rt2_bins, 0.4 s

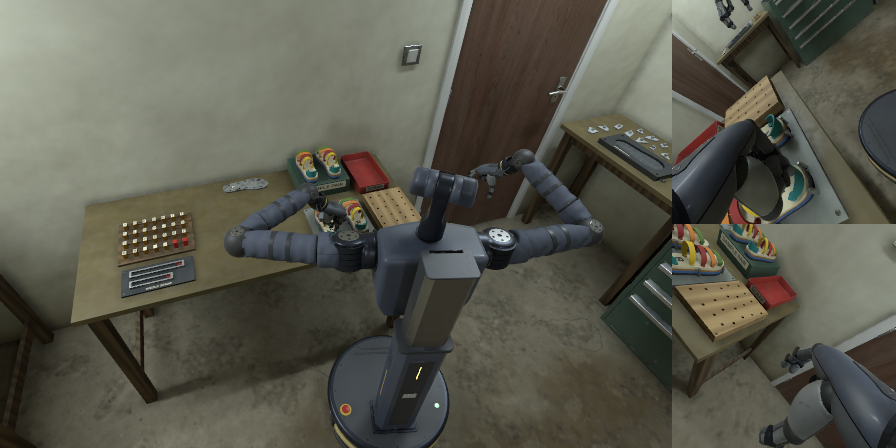R 458 -333 170, 1 0 -100, 82 57 1, 82, tips 15 -2 124, 24 95 125, 6 95 125, -10 41 66, -21 39 59. L 367 233 54, 1 -1 -100, -29 96 -1, 0, tips 21 -44 80, 18 -44 123, 6 -43 74, -10 -40 66, -22 -39 60. Base. Camera -714 337 1143, 71 -7 -70, -6 -100 4

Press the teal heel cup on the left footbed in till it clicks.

0 128 128 128 128 128 128 38 128 128 128 128 128 128 128 128 128 128 128 128 128 128 128 130 129 123 128 128 128 255 128 128 128 127 126 128 128 128 128 128 128 128 128 128 128 128 128 128
